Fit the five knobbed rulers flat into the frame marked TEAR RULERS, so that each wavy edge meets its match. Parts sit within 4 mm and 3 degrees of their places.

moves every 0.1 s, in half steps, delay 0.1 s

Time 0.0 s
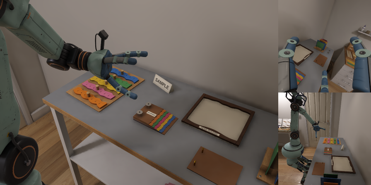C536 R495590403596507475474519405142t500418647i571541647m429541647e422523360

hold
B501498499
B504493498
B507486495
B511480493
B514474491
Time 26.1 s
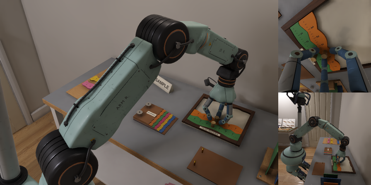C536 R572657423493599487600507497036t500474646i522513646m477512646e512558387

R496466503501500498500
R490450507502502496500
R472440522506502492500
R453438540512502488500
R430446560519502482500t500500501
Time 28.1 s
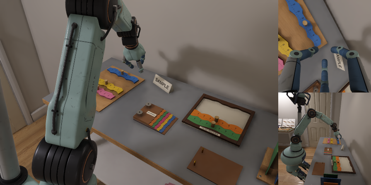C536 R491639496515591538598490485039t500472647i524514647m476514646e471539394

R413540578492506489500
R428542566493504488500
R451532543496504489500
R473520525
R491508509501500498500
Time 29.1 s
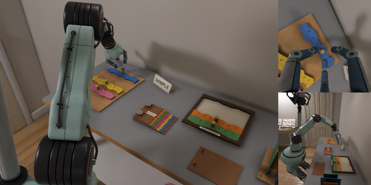C536 R471649513526591532596480481039t500472647i524514647m476514646e459556414

R502520501t500506500i496497500m504498500
R503526499t500506500i495497500m504497500
R501530498t500506500m504497500
R500528500t500506500i495497500m504497500
R499518502t500506500i495497500m504498500
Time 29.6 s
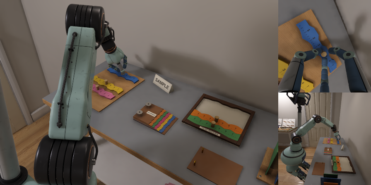C536 R471655513525591532596480482023t500483647i517510647m482510647e460558415

R500510500t500506500i495497500m504498500
R500504500t500506500i495497500m504498500
R500502500t500502500i495497500m504498500
Rt500504498i495498498m504498498
Rt500510495i489494493m511493494
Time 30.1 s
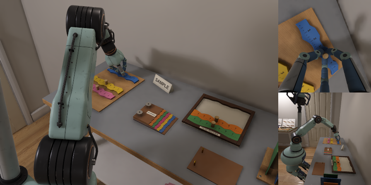C536 R471657513525591532596480482013t500488648i513507648m486508647e460559416

Rt500515491i482490487m517490488
Rt500516491i481489487m519489488
Ri482490488
R502494501t500514492m518489489
R502486501500498500500
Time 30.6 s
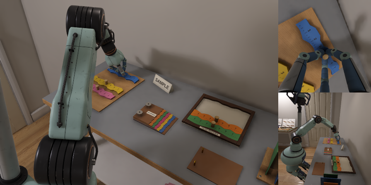C536 R471657513525591532596480482009t500490646i511506646m487508646e460559416

R500468500i484492490m517487489
R502452496
R514438489501500503500
R528436478502500505500
R553442458504498506500i485494491m516486489
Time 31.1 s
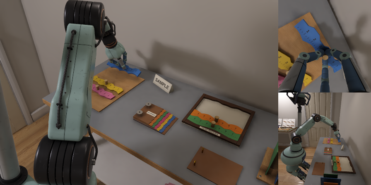C536 R473646512524591533597481483008t500491646i510505645m487509646e461554412

R575456442504496506500
R589474431505496509500
R596490426505496509500
R601498421m516485489
R598500422502498501500
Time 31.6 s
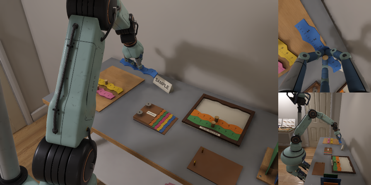C536 R495638495516591538598488485008t500491646i509505645m487509646e470541397

R596500426
R597500424500500496500
R596500426497500492500i485494491m516484488
R597500424495500491500
R597500424493500490500
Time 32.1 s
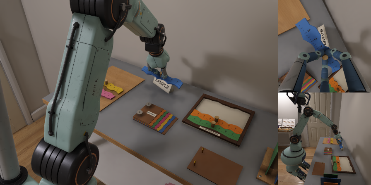C536 R522638474519591538598485486008t500491646i509505645m486508646e477535385

R595500423491502491500
R596500426486502496500
R597500428483500499500
R598500427480500504500t499513493i488493493m520488488
R598502427479500508500
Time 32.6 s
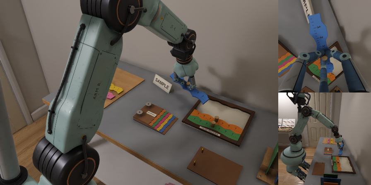C536 R549638453522593528597480488008t500491646i506507644m483504646e484535379

R598510427479500512500t499513493i490492493m522491487
R595522429481500513500
R583536440484500515500t499513493
R563546454487498514500t499511494i493493495m519492489
R540550472490498511500t498509495i495494496m518493490
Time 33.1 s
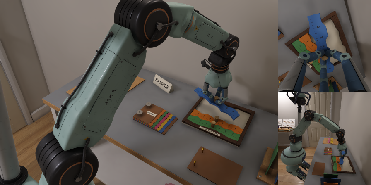C536 R573644435510599512599491491008t500491646i507507645m484505646e500544381

R518548489494500508500t498508496i496495497m517494491
R504534495t498509496m518492490
R500518500t498509496
Rt498509496
R500502500t498509495i493497496
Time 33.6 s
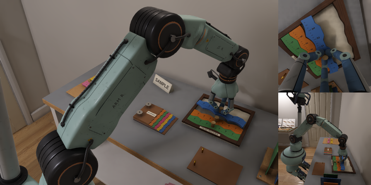C536 R577653432505600508600496492008t500491646i510505645m486508646e508552384

R500500500t498509495m517490489
Rt498508495
Rt498508495
Rt498508496
R500502500498494499500t498508496i492497497
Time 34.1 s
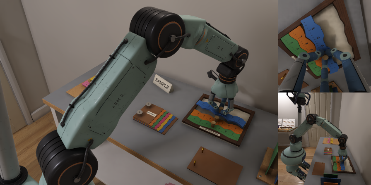C536 R577653432505600508600496492008t500491646i510505645m487508646e508552384

R498504499496486498500t498508496
R498504499497484501500t498509496
R498504499499490502500t498509496
R501506498501496503500t498509496i491498496
R500508500501498503500t498508496m516489490
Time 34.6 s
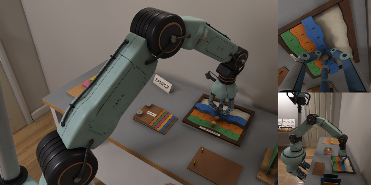C536 R577654432504600507600496502008t500491646i511505646m487508646e509552384

R500510500501500503500t498508496
R501508498t498508496
Rt498508496
R501502498t498508496
R501504498499500497500t498508496
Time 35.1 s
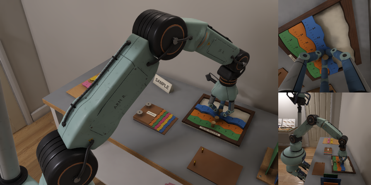C536 R577656431503600508600497502008t500491646i510506646m487508646e510554384

R500508500496500494500t498508496
R498508499496500494500t498509496
R497506496497500496500t498509496
R497506496t498509495
R498506499t498508495
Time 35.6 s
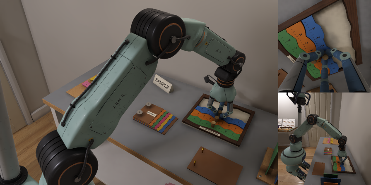C536 R577657431506600505600494502008t500491646i510506646m487508646e509553385

R500506500t498508495i491498496m517489489
Rt499508496
Rt498509496i490498496
Rt498510495i488497494m519487487
Rt498512494i486496493m520486486
Rt499506497i493498497m511493494
R500500500t500499500i500500501m501500500
R500498500t500497500i502501500m498501500
Rt500496500i504502500m497502500
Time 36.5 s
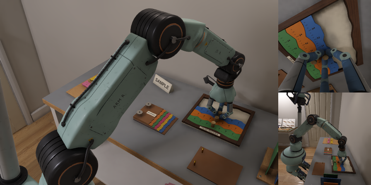C536 R576658431506600505600494502010t500490646i511506647m486509646e509553385

R500498500t500487500i509506500m491505500
R500496500t500484500i512508500m487507500
R500492500i510506500m492504500
R502488501t500494500m498501500
R499476502
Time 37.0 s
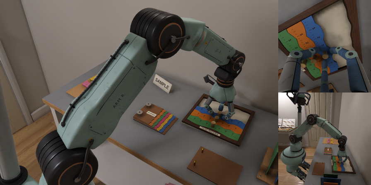C536 R576657431506600505600494502039t500473646i523513646m475515646e509553385

R495460502501500498500
R478446510505500494500
R453438520510502489500
R425442533517504483500
R402454545523504480500
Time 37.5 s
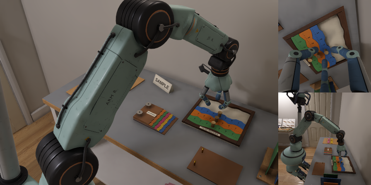C536 R570644434513599511599487500039t500473646i524514646m476514646e501545382

R386470551526504481500
R382486553526504486500
R382496555523502493500
R381500557519500502500
R383502558514500509500
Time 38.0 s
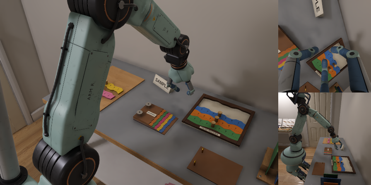C536 R539638449526591532597475493039t500473646i524514646m477514646e479531374

R383502558510502511500
R383502558507502514500
R383500558507500514500
R384502559505500513500
R384502559505502513500
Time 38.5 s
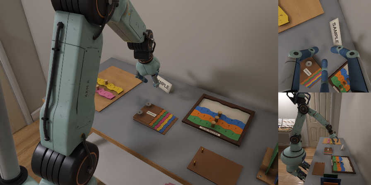C536 R506638465517590539598486490039t500473646i524514646m477514646e472529374

R381502561503502512500
R382502560500502509500
R380512559496504503500
R382526560494506495500
R391536555492508489500
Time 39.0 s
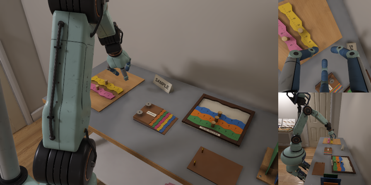C536 R473640481514592538599491486039t500473646i524514646m477514646e465532384

R405542548493508486500
R425538538495506487500
R454526523497504492500
R477514511500502496500
hold
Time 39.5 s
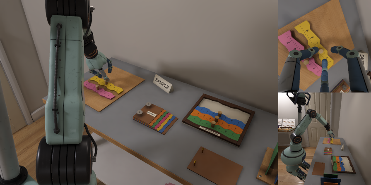C536 R453649491525592531596480482039t500473646i524514646m477514646e454542400

R500500500500500500500
hold
hold
R501506498t500504500i496498500m503498500
R503510499
R502518501500498500500t500504500m503498500
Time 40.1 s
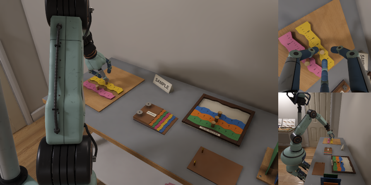C536 R453650491526591532596479482038t500473646i524514646m477513646e454543401

R500524500t500504500i496498500m503498500
R501526498t500504500m503498500
R503526499t500504500i496498500m504498500
R500518500t500504500i496498500
R500510500t500504500i496498500m504498500
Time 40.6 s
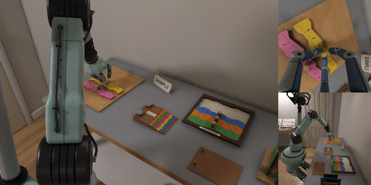C536 R453656491525591532596479482025t500480646i518511646m482510646e454545404

R500504500t500504500i496498500m504498500
Rt500504500i496498500
Rt500504500i496498500m504498500
R500500500t500504500i496497500m504498500
Rt500499500i499499500m501500500
